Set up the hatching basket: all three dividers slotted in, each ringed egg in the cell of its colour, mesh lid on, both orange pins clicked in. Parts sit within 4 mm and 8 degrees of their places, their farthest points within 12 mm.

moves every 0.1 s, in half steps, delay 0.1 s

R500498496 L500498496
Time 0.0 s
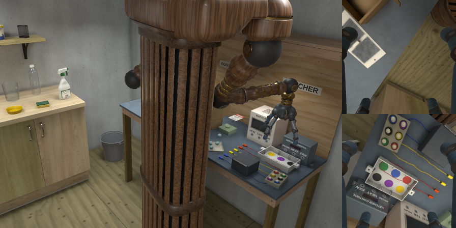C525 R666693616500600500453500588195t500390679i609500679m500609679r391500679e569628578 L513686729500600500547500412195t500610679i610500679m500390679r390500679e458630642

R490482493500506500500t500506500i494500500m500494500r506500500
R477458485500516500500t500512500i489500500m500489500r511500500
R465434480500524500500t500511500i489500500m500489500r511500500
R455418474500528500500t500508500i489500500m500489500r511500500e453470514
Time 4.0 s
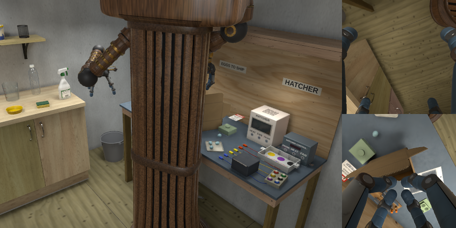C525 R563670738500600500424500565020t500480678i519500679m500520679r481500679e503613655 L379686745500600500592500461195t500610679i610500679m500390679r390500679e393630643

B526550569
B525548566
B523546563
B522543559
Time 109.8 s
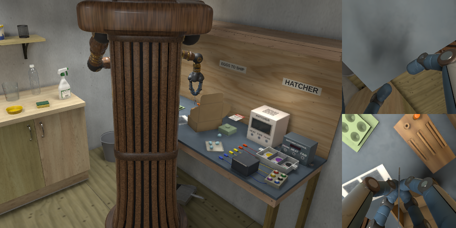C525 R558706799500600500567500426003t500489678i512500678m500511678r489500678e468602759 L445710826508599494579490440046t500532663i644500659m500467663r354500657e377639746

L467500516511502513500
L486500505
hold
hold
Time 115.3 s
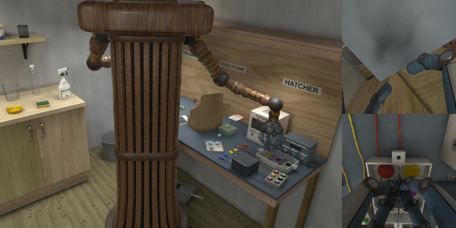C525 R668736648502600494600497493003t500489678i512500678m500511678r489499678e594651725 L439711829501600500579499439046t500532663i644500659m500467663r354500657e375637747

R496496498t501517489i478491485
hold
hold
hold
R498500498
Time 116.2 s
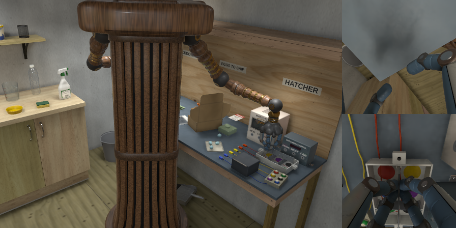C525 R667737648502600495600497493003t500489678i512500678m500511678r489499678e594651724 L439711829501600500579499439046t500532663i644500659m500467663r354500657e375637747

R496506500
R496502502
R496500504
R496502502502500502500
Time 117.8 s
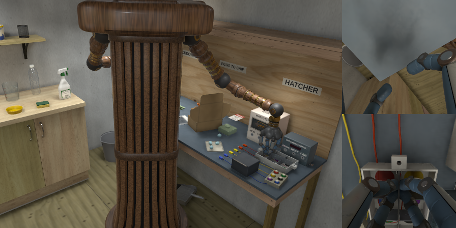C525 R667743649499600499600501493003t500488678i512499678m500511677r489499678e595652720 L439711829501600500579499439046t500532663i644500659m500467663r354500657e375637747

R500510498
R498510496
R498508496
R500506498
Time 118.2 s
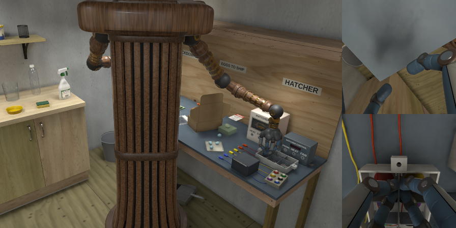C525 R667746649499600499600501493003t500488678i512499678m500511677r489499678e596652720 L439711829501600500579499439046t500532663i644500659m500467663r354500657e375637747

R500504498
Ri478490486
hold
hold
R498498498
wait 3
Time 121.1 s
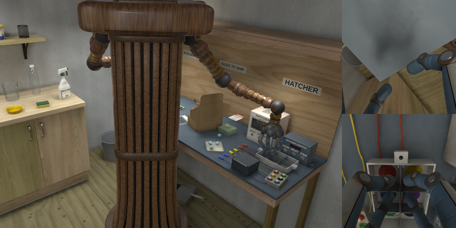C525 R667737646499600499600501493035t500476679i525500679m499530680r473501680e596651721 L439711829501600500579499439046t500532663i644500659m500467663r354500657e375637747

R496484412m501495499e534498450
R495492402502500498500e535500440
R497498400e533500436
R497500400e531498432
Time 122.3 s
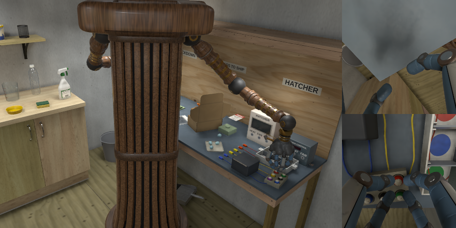C525 R667740601500600500600500492029t500476679i525500679m500524679r476500679e613649687 L439711829501600500579499439046t500532663i644500659m500467663r354500657e375637747

hold
R498504498
R498518498
R498526498
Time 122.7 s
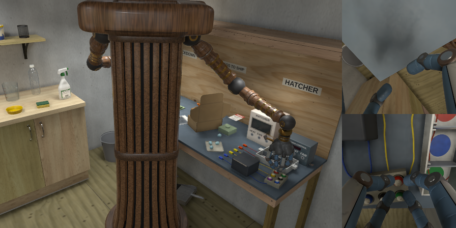C525 R667741601500600500600500492029t500476679i525500679m500524679r476500679e612650687 L439711829501600500579499439046t500532663i644500659m500467663r354500657e375637747

R498526498
R498518498
hold
hold
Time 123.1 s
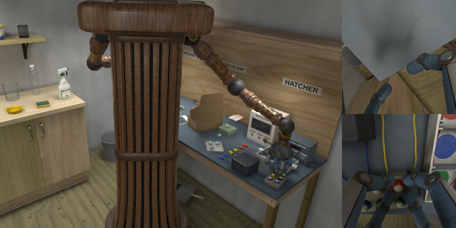C525 R666746601500600500600500492029t500476679i525500679m500524679r476500679e611651685 L439711829501600500579499439046t500532663i644500659m500467663r354500657e375637747

hold
hold
Ri500499500
Rt500503500i497500500m500497500r503500500
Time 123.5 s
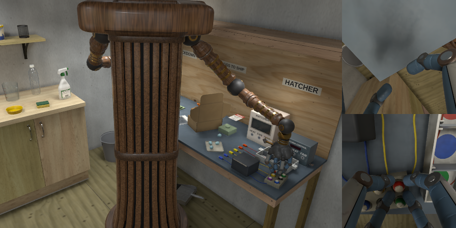C525 R666746601500600500600500492029t500476679i524500679m500524679r476500679e611651685 L439711829501600500579499439046t500532663i644500659m500467663r354500657e375637747

Rt500505500i495500500m500495500r505500500
Rt500505500i495500500m500495500r506500500
Rt500505500i494500500m500494500r506500500
Rt500505500i494500500m500494500r506500500
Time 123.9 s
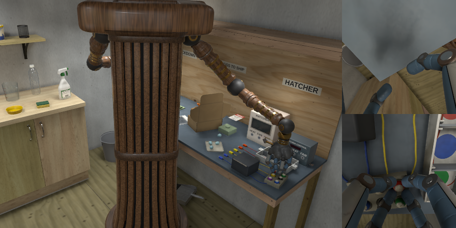C525 R666746601500600500600500492020t500480679i520500679m500520679r480500679e611651685 L439711829501600500579499439046t500532663i644500659m500467663r354500657e375637747

Rt500500499i497500500m500499500r501500500
Rt500503498i495500497m500494497r506500497
Rt500507496i491500494m500490494r510500494
R498500498t500506497i493500495m500492495r509500495
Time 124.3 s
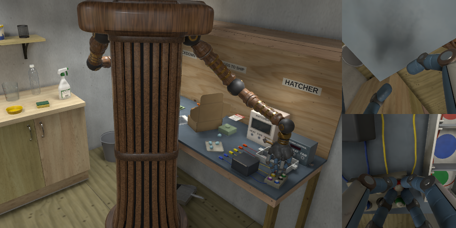C525 R667745601500600500600500492017t500481679i518500679m500518680r482500680e611651685 L439711829501600500579499439046t500532663i644500659m500467663r354500657e375637747

R498482498
R498462500e507488516
R498448504i496500498e509486522
R497444512t500502499i497500498m500496498r503500498e507488528
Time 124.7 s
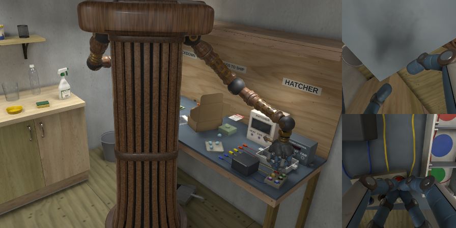C525 R667740602500600500600500492006t500486676i513500676m500512676r488500676e612650687 L439711829501600500579499439046t500532663i644500659m500467663r354500657e375637747

R493454526t500498502i504500503m500503503r497500502e498494538
R495474524t500500502i501500503m500501503r500500503
Rt500501502m500500503
R498500498t500503501i497500501m500496501r503500501
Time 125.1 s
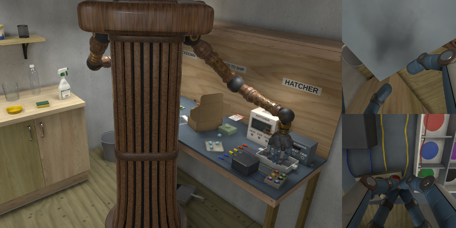C525 R666732606500600499600500492009t500486678i515500678m500514679r487500679e612649693 L439711830501600500579499439046t500532663i644500659m500467663r354500657e375637747

Rt500504500i496500500m500495500r505500500
Rt500505500i495500500m500493499r506500499
Rt500506500i494500500r506500499
R498500496t500497499i502500499m500503498r497500498
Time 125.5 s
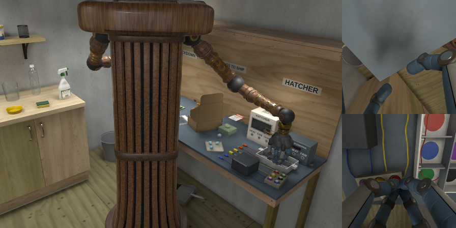C525 R666733606500600500600500492004t500488680i513500680m500512681r488500681e612649693 L439711829501600500579499439046t500532663i644500659m500467663r354500657e375637747

R498510492t500491498i508500498m500509498r491500498
R499518486t500485500i512500498m500512498r488500498
R499522482t500491500
R499522482
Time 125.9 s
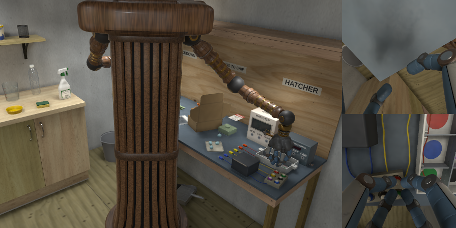C525 R666735604500600500600500492023t500477680i520500678m500520678r480500678e612649691 L439711829501600500579499439046t500532663i644500659m500467663r354500657e375637747

R499520482t500500499
R499516486
R500508492
R498502496
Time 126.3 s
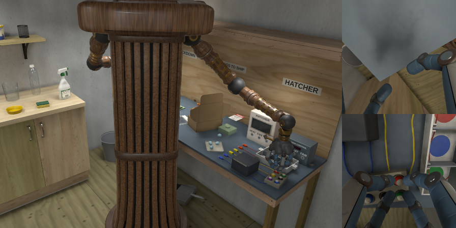C525 R666740601500600500600500492028t500476679i524500679m500524679r476500679e612650687 L439711829501600500579499439046t500532663i644500659m500467663r354500657e375637747

hold
hold
R498514498
R498526498
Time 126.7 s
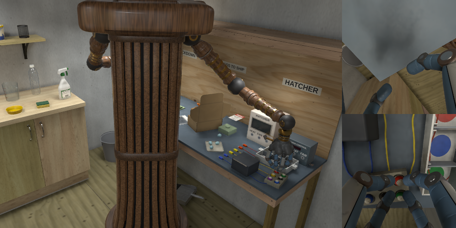C525 R666740601500600500600500492028t500476679i524500679m500524679r476500679e612650687 L439711829501600500579499439046t500532663i644500659m500467663r354500657e375637747

R498528498
R500520500
R498510498
R498502498
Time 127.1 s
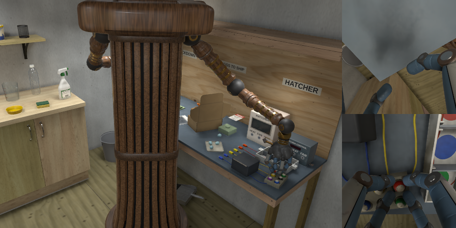C525 R666746601500600500600500492028t500476679i524500679m500524679r476500679e611651685 L439711829501600500579499439046t500532663i644500659m500467663r354500657e375637747

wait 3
Rt500502500i498500500m500498500r502500500
Rt500505500i496500500m500496500r505500500
Ri496500500m500496500
Rt500505500i495500500m500495500r505500500
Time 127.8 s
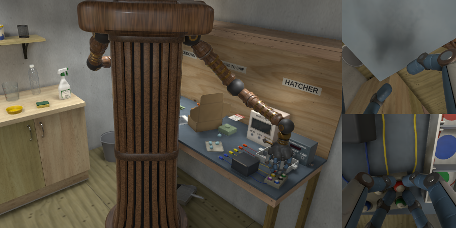C525 R666746601500600500600500492023t500479679i522500679m500522679r479500679e611651685 L439711829501600500579499439046t500532663i644500659m500467663r354500657e375637747

Rt500505500i495500500m500495500r505500500
Rt500505500i495500500m499500500r505500500
Rt500499500i497500500r500500499
Rt500503498i495500497m499494497r505500497
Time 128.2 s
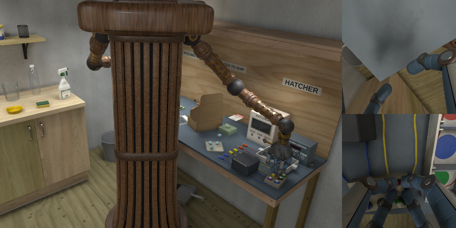C525 R666745601500600500600500492017t500483680i518500680m500520679r482500680e611651685 L439711829501600500579499439046t500532663i644500659m500467663r354500657e375637747

Rt500505496i493500495m500489495r509500495
R498502498500502500500m501491496
hold
Rt500505498i494500497m500493497r508500496
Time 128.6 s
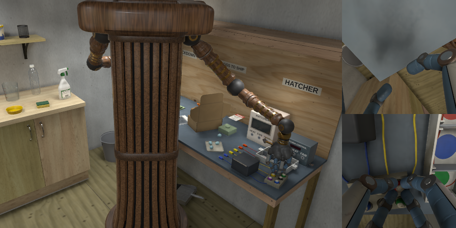C525 R666746601500600500600500491015t500484678i517500678m501518679r483500679e611651685 L439711829501600500579499439046t500532663i644500659m500467663r354500657e375637747

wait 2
R498492498
R498486498e506492508
hold
Ri497500499m499496498
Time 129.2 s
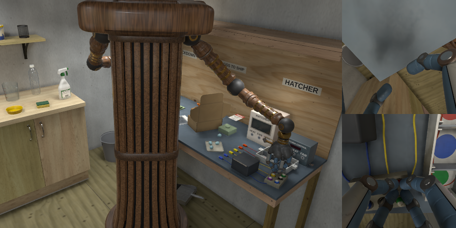C525 R666744601500600500600500491008t500487677i514500676m501514677r487500676e611651686 L439711829501600500579499439046t500532663i644500659m500467663r354500657e375637747

R500498498
hold
Ri498500499
R498498498t500499502i502500503m500501502r498500503
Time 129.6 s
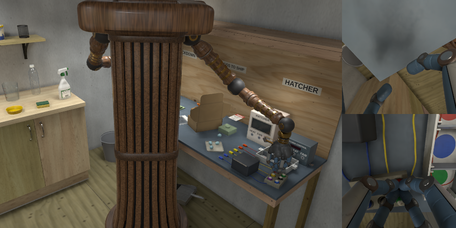C525 R666744601500600500600500491006t500487677i513500676m500513676r488500676e611650686 L439711829501600500579499439046t500532663i644500659m500467663r354500657e375637747

Rt500501502i500500503m500500502r500500503
Rt500502502i499500502m500498502r501500502
Rt500505500i495500500m500499501r505500500
Rt500506499i494500499m500502500r506500499
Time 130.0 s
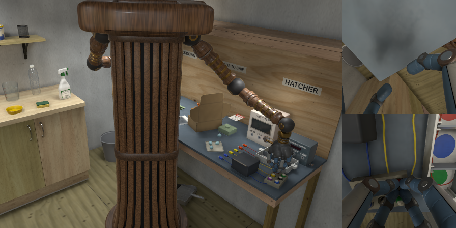C525 R666744601500600500600500491006t500487679i514500679m500513679r487500679e611650686 L439711829501600500579499439046t500532663i644500659m500467663r354500657e375637747

R498488498500504500500t500506499i493500499r507500499
R498464496500508500500t500504498i495500497m500495498r505499497
R496450494500522500500t500508496i489499494m500488496r511499494
R489454487500544500500t500509495i488499493m500486495r512499493
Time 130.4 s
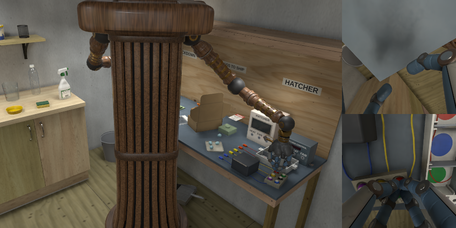C525 R666740601500600499599500488005t500490680i511501680m500515679r489501680e612650687 L439711829501600500579499439046t500532663i644500659m500467663r354500657e375637747

R483464481502558500500e528468507
R479470477502560500500m500489494e530466502
R477472473500560502500
R475474471500562502500
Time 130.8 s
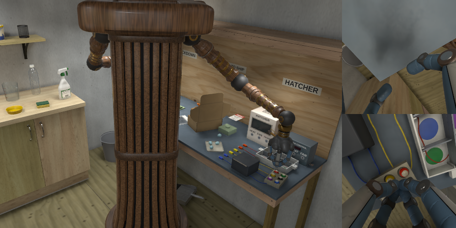C525 R663732598501600500587499452002t500490680i511500680m500512680r489501680e617644689 L439711829501600500579499439046t500532663i644500659m500467663r354500657e375637747

R475476471500562500500t500505497i493500496m500494497r507499496
R477478471500560500500e524470493
R475478471500560500500t500505497i494500497r506500497
R474480469500560500500
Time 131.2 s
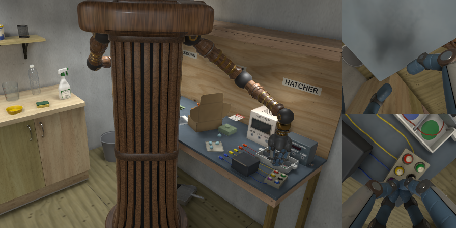C525 R658727592500600500556500417003t500490680i511500680m500512680r489501680e622638687 L439711829501600500579499439046t500532663i644500659m500467663r354500657e375637747

R474488469500560500500t500505497
R475500471500560500500r506500496e519478481
R481508479502546500500
R492504490500522500500i494501496
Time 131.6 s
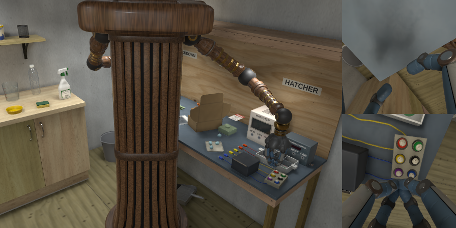C525 R653725586500600500513500401003t500490680i512500680m500512680r489501680e626633683 L439711829501600500579499439046t500532663i644500659m500467663r354500657e375637747

hold
Rm500494497
Rt500504497r506501497
Rt500499500i501501500m500500499r499501500
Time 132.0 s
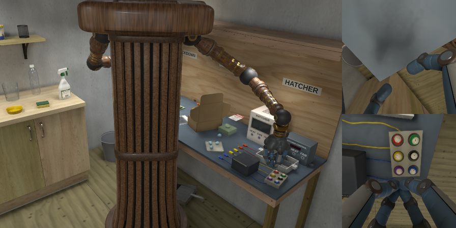C525 R652725585500600500503500400002t500490680i512501680m500512680r489501679e627632683 L439711829501600500579499439046t500532663i644500659m500467663r354500657e375637747

Rt500480507i532500510m500524507r468501510
Rt500443509i587500506m500557509r413500506
Rt500415501i612500488m500585501r388500488
Rt500427494i596500471m500567496r407499473
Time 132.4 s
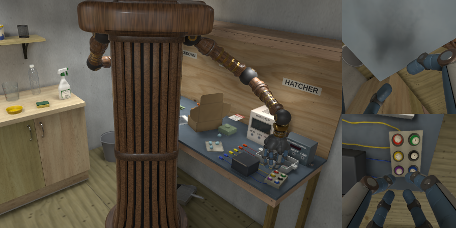C525 R652725585500600500504500400050t500465687i546501690m500535686r454502690e627632683 L439711829501600500579499439046t500532663i644500659m500467663r354500657e375637747

Rt500459491i552500474r446499473
Rt500482494m500521493
Rt500492497r488500491
Rt500496498i505499496r493499494
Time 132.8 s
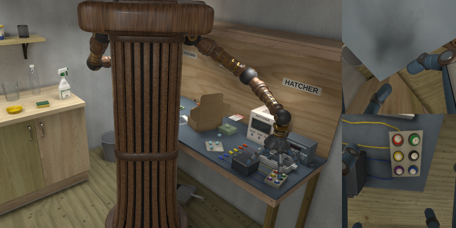C525 R652725585500600500504500400190t500392680i638501665m500602682r361501664e627632683 L439711829501600500579499439046t500532663i644500659m500467663r354500657e375637747

hold
R498500498t500511500i507499494m500495499
R498502498t500515500m500489499
R498504498m500489500
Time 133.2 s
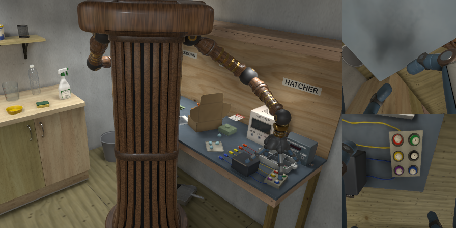C525 R652725585500600500504500400195t500392679i643500660m500608679r356500659e627632683 L439711829501600500579499439046t500532663i644500659m500467663r354500657e375637747

R498504498t500507500m500489500
R498504498t500505500m500488500
R498504498t500505500m500489500
R498504496t500506500m500489500
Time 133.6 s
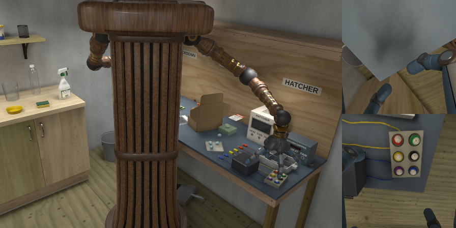C525 R652726585500600500504500400167t500406679i646500658m500592679r356500659e627632683 L439711829501600500579499439046t500532663i644500659m500467663r354500657e375637747

R498504496t500507500m500489500
Rt500508500m500489500
R498502498t500508500m500488500
R498504498t500508500m500488500
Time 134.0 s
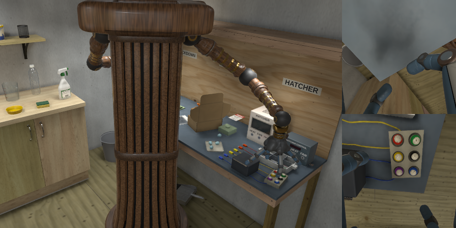C525 R652727585500600500504500400144t500415679i646500658m500578679r356500659e627633682 L439711829501600500579499439046t500532663i644500659m500467663r354500657e375637747

R498504498t500508500m500488500
R500504498t500508500m500488500
R500504498t500508500m500488500
R498504498t500509500m500488500
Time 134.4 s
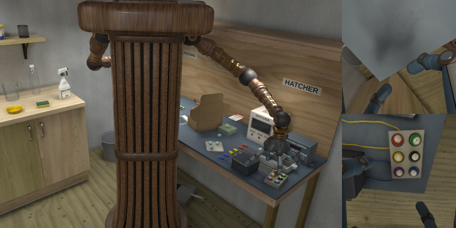C525 R652728585500600500504500400120t500425679i646500658m500564679r356500659e626633682 L439711829501600500579499439046t500532663i644500659m500467663r354500657e375637747

R498504498t500511500m500488500
R498504498t500512500m500487498
R498504498t500512500m500487493
Rt500512500m500488489
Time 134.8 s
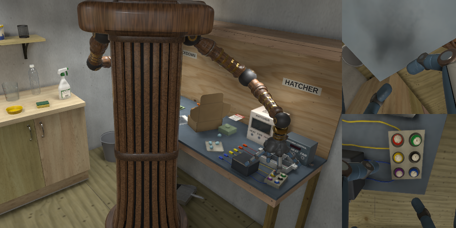C525 R652729585500600500504500400092t500438679i646500658m500549679r356500659e626634682 L439711829501600500579499439046t500532663i644500659m500467663r354500657e375637747

R498502498t500513499m500489486
R498504498t500513494m500489490
R498504498t500512489m500489495
R500504498t500510488m500496499
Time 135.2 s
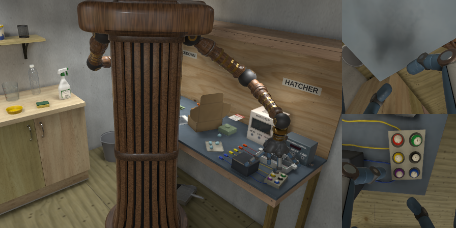C525 R652730585500600500504500400059t500455677i646500658m500533664r356500659e626634682 L439711829501600500579499439046t500532663i644500659m500467663r354500657e375637747

R500504498t500512490m500496500
R498504498t500510494
R498504498t500507498
R498504498
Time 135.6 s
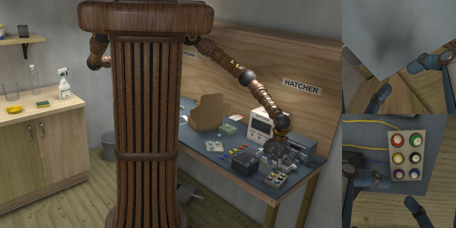C525 R652731585500600500504500400038t500470663i646500658m500527663r356500659e625635681 L439711829501600500579499439046t500532663i644500659m500467663r354500657e375637747

R498504498t500494503i499500501m500496498r500500499
R498504498t500493501i500500499m500499500r498500498
R498504498t500502499r498500498
R498504498t500506497i501500499m500499500
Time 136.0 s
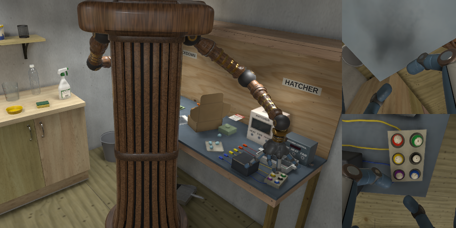C525 R652733585500600500504500400038t500467665i645500658m500525662r358500661e625635681 L439711829501600500579499439046t500532663i644500659m500467663r354500657e375637747

R498504498t500508497i501500499m500496498r499500499
R498504498t500501499i504500496m500501500r497500497
Rt500501501i505500496r495500496
R500502498t500500501i505500496r495500496
